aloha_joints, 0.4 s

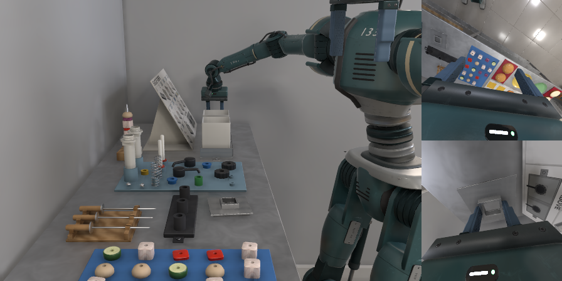R joints 86 88 -115 49 -86 64 -106, 251 -792 950, -10 -23 -97, 94 -35 -1, 45. L joints 149 67 -116 106 119 -112 39, 352 347 1294, 0 0 -100, 0 100 0, 110. Torso joints 492. Base. Camera 763 942 1341, -26 -93 -27, -96 27 0
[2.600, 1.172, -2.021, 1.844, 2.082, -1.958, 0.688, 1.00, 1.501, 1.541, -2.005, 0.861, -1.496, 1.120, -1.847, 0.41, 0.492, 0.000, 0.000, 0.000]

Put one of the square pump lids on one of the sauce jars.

[2.600, 1.174, -2.021, 1.845, 2.081, -1.958, 0.687, 1.00, 1.640, 1.715, -1.772, 1.286, -1.801, 1.433, -1.629, 0.35, 0.492, 0.000, 0.000, 0.000]
